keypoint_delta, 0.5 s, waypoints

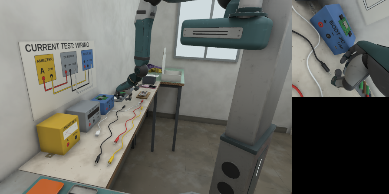R -119 367 976, 6 95 30, -98 0 20, 11, tips 17 29 106, 17 66 108, 6 44 74. Base. Camera 412, 1 33 94, 100 -4 0

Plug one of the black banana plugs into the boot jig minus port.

R498549490504501500495501500t500500500i500500500m500500500 B500500500
